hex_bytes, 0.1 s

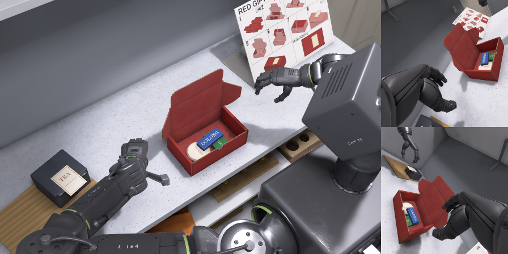R 226 941 846, -36 93 9, -90 -37 24, 48, tips 12 9 105, 17 70 106, 4 70 105, -11 71 102, -23 72 92. L -117 974 644, -1 97 26, 1 26 -97, 45, tips 13 -10 105, 17 -69 106, 3 -68 106, -11 -69 102, -23 -70 92. Base. Camera 2021, 1 79 61, 100 -1 0

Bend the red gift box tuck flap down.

8168168038087F87FD6608008008008008008008008008008008008008008008007E68108028008008007018008008008008008008008008008008008008008008007ED7A1800
